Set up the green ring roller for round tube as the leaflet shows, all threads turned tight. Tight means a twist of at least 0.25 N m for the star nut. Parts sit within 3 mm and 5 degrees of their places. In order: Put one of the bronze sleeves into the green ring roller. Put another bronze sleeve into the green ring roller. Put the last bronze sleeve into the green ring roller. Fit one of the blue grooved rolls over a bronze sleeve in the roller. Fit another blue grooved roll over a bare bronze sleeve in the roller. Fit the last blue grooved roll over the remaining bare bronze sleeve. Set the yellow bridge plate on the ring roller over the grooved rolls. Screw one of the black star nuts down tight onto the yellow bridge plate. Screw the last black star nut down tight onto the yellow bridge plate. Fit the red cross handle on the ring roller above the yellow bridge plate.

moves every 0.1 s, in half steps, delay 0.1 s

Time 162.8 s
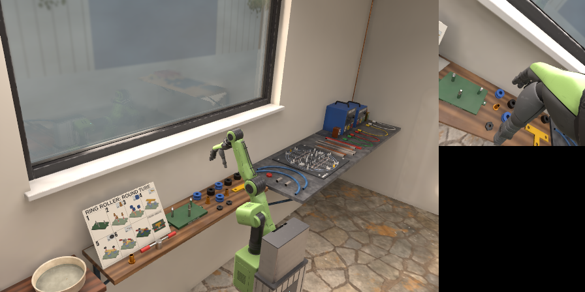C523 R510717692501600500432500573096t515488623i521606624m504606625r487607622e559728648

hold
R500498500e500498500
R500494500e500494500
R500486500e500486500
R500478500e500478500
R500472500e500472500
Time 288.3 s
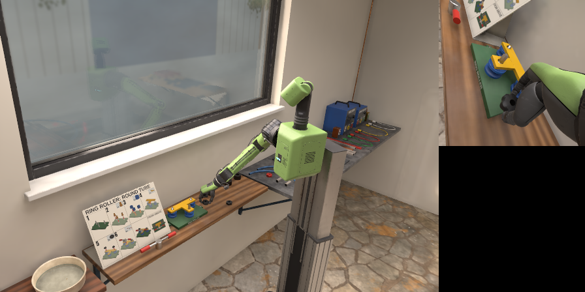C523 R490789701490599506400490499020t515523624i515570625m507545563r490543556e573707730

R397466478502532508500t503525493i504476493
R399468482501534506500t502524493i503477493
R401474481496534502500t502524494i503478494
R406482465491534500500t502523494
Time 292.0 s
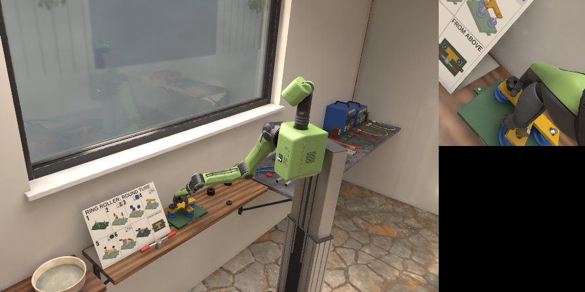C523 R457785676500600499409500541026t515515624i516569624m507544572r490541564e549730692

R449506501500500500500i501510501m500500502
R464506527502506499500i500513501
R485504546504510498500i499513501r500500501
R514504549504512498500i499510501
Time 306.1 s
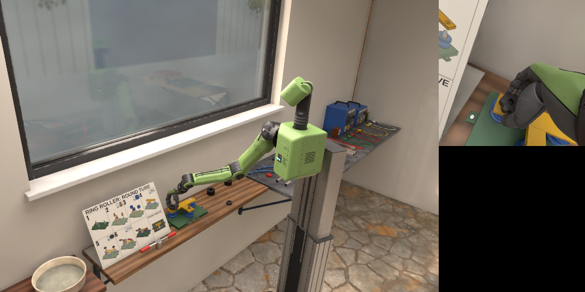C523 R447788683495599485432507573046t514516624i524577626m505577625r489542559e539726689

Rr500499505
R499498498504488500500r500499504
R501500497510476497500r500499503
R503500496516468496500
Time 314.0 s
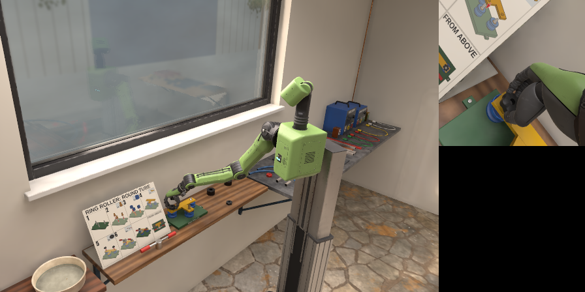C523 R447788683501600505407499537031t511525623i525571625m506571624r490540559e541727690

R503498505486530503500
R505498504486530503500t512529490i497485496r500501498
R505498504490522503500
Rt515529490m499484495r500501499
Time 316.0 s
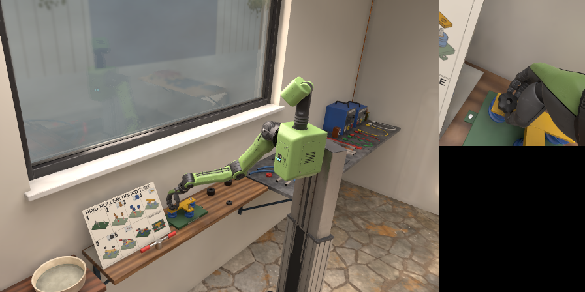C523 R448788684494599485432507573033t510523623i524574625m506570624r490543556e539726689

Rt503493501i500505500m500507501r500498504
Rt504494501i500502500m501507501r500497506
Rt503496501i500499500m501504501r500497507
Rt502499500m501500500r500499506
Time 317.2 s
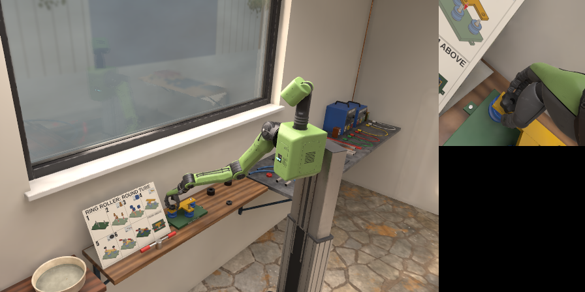C523 R447788683501600500411501546044t515517624i524576625m506577625r490540566e540727689

R498500496517466498500
R498500496519466497500
R498500496517468498500
R498498496511480499500
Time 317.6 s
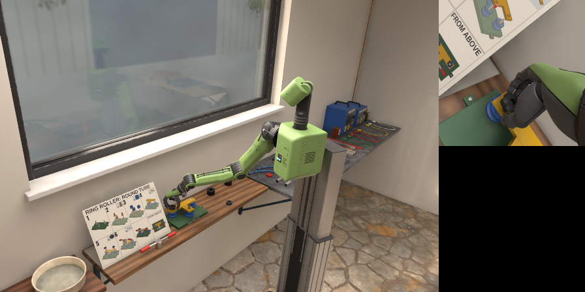C523 R447788683501599513403498524044t515517624i524576625m506577625r490540566e541727689

R499500498504492500500
hold
Rt500504500i500496500m500496500
Rt500511500i500489500m500489500
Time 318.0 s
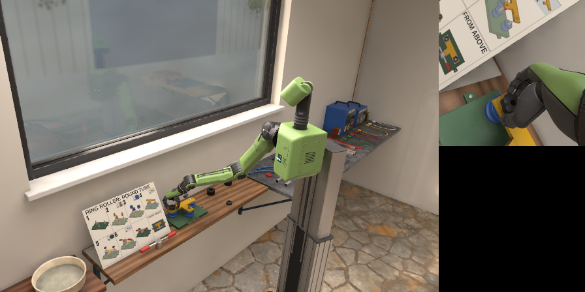C523 R447788683501599515402498520044t515518624i524576625m506577625r490540566e541727689

Rt501508499i499496499m500497499r500500499
Rt500501500i499498500m500501500r499500500
Rt501510498i499495499m500495498r500500499
Rt502522494i499488498m500487497r500500497
R500498500500502500500t503527491i499485496m499485495
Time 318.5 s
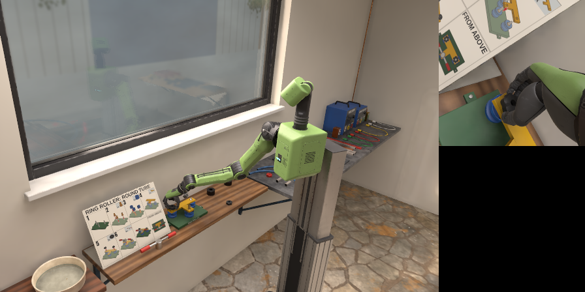C523 R447788682501599515402498520033t515523624i524570625m506572625r490540565e541727689

R500498500494512501500t502522494i499489497m500488497r500500497
R500498500487522502500t502523494i498488497m500488496r500500497
R501498502486528503500t503524493i498487497m500487496
R502498504484530504500t505528491i497486496m499485495r500500497
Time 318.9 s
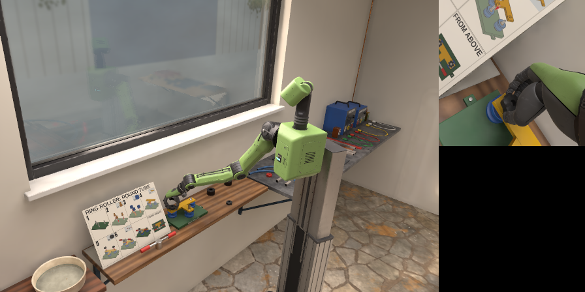C523 R447788682501600509405498530031t512524624i525569625m507572625r490540561e541727689

R502498504484530504500t507531489i497485495m499483494r500501497
R502498504486530503500t509532489i497485495
R503498505486530503500t511531489r500501498
R503498505486530503500t513532489r500501498
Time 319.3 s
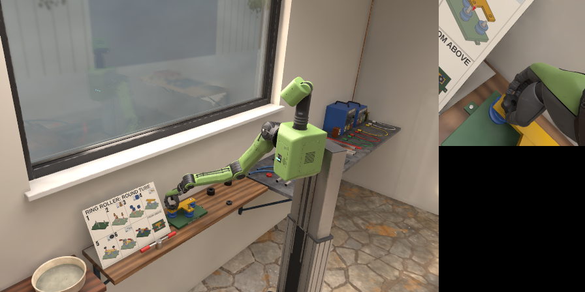C523 R446788682499600498413500548030t508524624i525568625m507571625r490541558e540727689

R503498505491520500500
Rt517532489r500501499
hold
Rt519532488i496486496r500501499
R504498503498504501500t520532488
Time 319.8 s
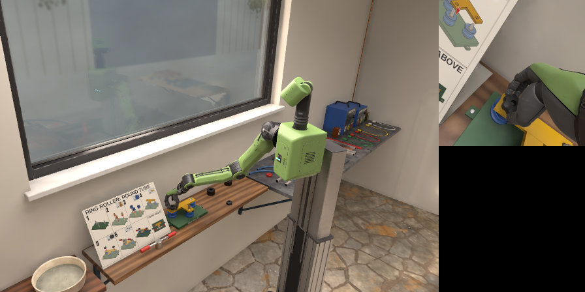C523 R446788682498600493418502557030t506525623i526567625m507572625r490542556e540727689

R505498504494514501500
R505498504489524501500t521532488i496485495m498482494
R503498505488530499500
R505498504488530499500t521532488i495483495
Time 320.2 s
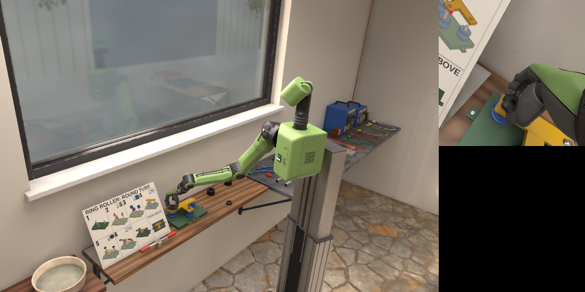C523 R447788683496599489423504564030t508525624i526568625m506572625r490543555e540727689

R503498501491520500500
Rt519532487i495480494m501487495
hold
hold
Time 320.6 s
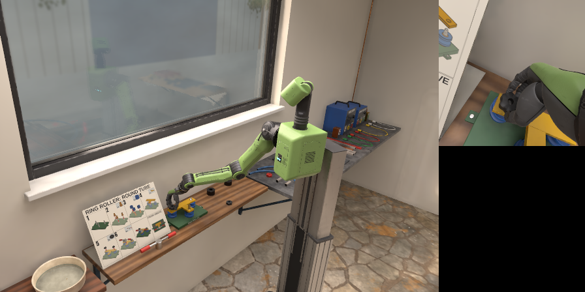C523 R447788683494599485430506571030t510525624i525570626m505569625r490543555e539727689

R497496495495512498500
R497498495491522500500
R497498495490528498500
R501498497492526497500
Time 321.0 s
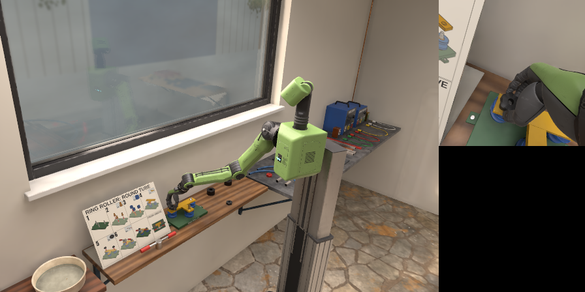C523 R447788683493598483435508576031t518524624i525570626m506570625r490543555e539726688

R501498497495518498500
hold
Rt505529489m500483494
Rt499528490m500484495
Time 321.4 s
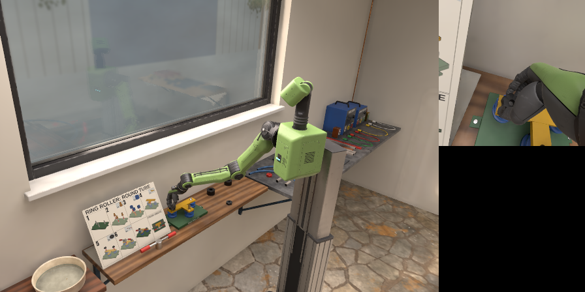C523 R446788683492598481444512582028t526527623i524569626m505571624r490543555e537726687

Rt499521494i497486496m500488497
Rt500507498i499495499m500496499
Rt501500500i500501500m500501500
Rt501498500i500502500m500502500
Rt501497500i500503500m500503500
Rt500496500i499503500m500504500
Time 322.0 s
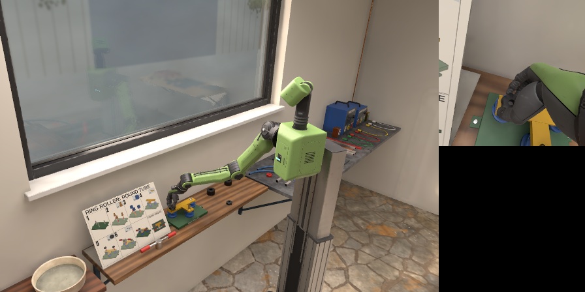C523 R447788683492598480445512582032t526525624i525571626m505573625r490543555e537726687

Rt495491500i499507499m501509500r500498505
Rt492492500i499507499m502510500r500499505
Rt491494500i499505499m502509500r500499505
Rt493498500i500501500m501500500r500499506
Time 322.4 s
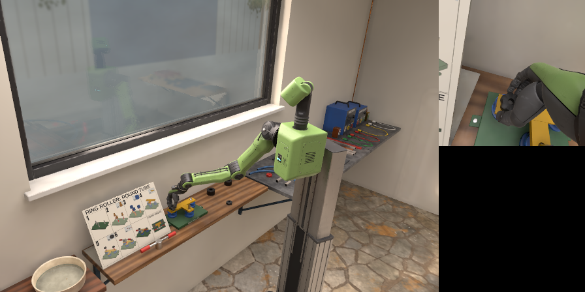C523 R447788683492598480445512583047t523517624i524578625m506581625r490541559e537726687

Ri500499500m500495500
R499492498500502500500r500499504
R499482498500504500500i500499500r500500502
R500466500500506500500
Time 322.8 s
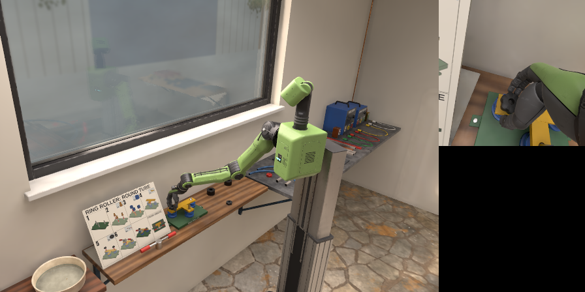C523 R447787683492598480446512583049t516515624i524579625m507579625r490540565e537726687

R500458500503508501500
R500464500
R500474500500504500500
hold
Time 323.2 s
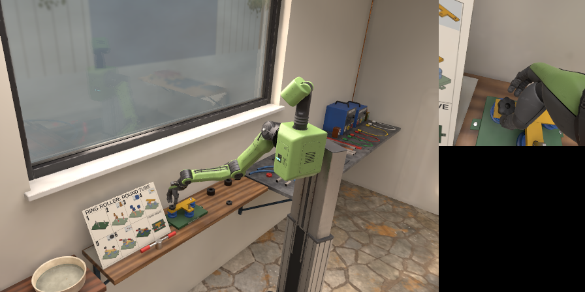C523 R447780683491598482449511585048t516515624i524578625m507578625r490541566e537725689

R500494500500502500500
hold
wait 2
Rt499497501i499504501m499495499
Rt499489502i497513502m499483489
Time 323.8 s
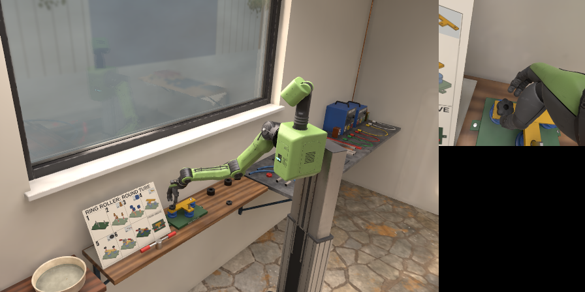C523 R447779683490598482450511586048t516515624i524579625m507578625r490541566e537725689

Rt499480501i495521500m499470471
Rt500479499i494521498m500471456
Rt500483497i494514497m501483462
Ri496507498
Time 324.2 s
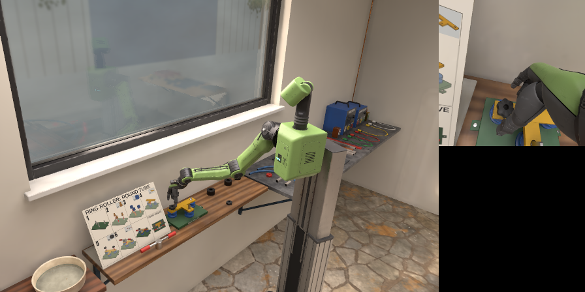C523 R447779683490598482450511586064t515494625i518602625m506546589r490541566e537725689

Rm500499492
hold
R502500499500498500500t501508501i500496501m500500499
R505504506504494503500t500517502i500489502
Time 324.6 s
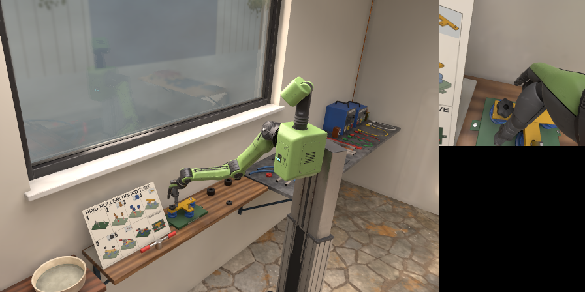C523 R447779683490598482450511586069t515489623i515604624m506543575r490541566e537725689

R512506514505488506500t500516501i500488501
R523508522509478509500t500513500i500492499
R530508528513470512500t500511499i500496498
R534504532514468513500t500507500i500493499
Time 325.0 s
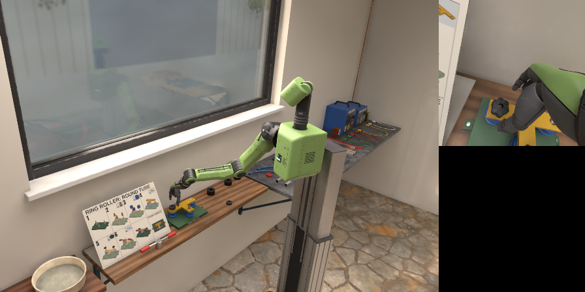C523 R450780686488598485440505580046t515506624i515590626m506544574r490541566e541726693

R534500532514468513500t500506500i500496500
R532498531514466511500t501515499i501486500m500500498r500500498
R532496531515466508500t500501500i500495500m501500500r500500501
R534498527516466505500t500510499i500488499m500500499r500500499
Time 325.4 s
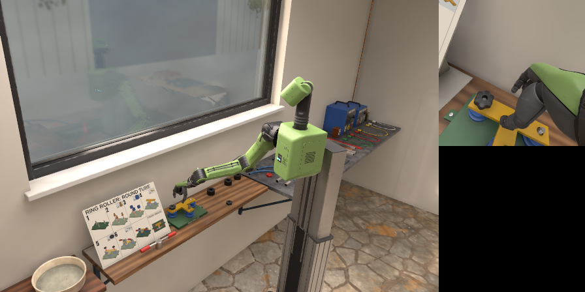C523 R456780693482598492423491563029t515518624i516581625m506544573r490541565e552724706

R539500523515466503500t499493500i499502500m500500501r500500501
R545506518513464503500t500494500
R551512512510464502500
R556516508509464500500
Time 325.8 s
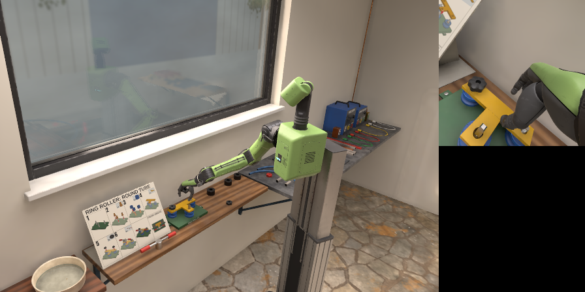C523 R466781698481598498409483538034t515513624i515581625m506544574r490541566e563716720

R556514505508464498500
R556514508510464497500
R555512510509464495500
R552512514509464495500
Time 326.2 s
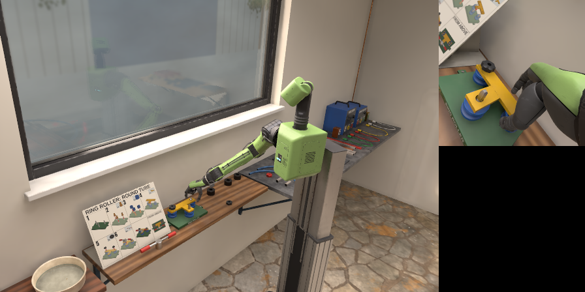C523 R476783700482598499403483516035t515512624i515581625m506544574r490541566e567710727

R551510517509462495500
R548508520508464494500
R550508524508464494500
R548508525507464492500
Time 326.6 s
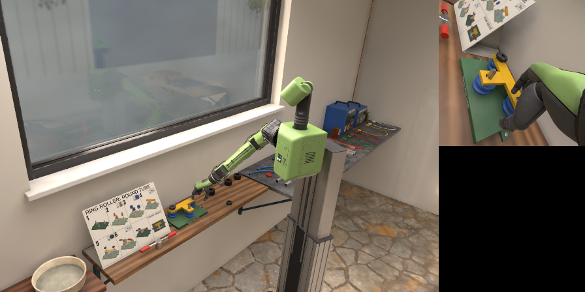C523 R487786704486599502402487486035t515512624i515581625m506544574r490541566e570697736

R549508526509464491500
R550508528508464489500
R553508529506464490500
R556508530503464489500
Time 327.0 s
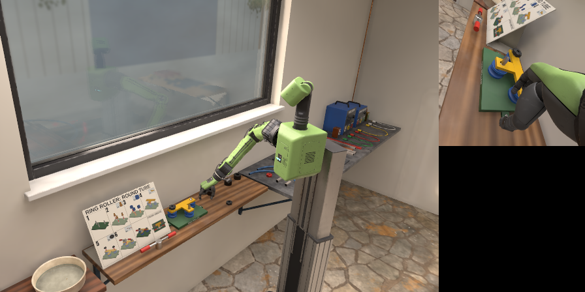C523 R496787709491600504407493463035t515512624i515581625m506544574r490541566e568690740

R559508533503464487500
R565508534503464487500
R569510539501466488500
R581512544498468487500
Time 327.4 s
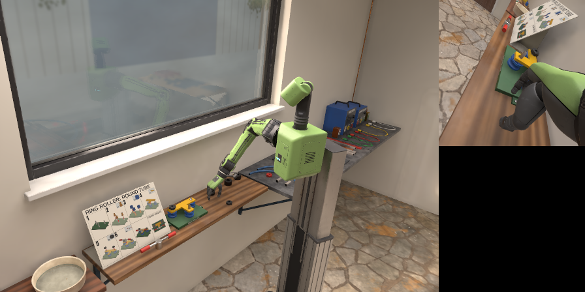C523 R511790717499600504421502438035t515512624i515581625m506544574r490541566e566679743

R591512550495472489500
R588516549495480494500
R579518545495490498500
R557518532496500502500
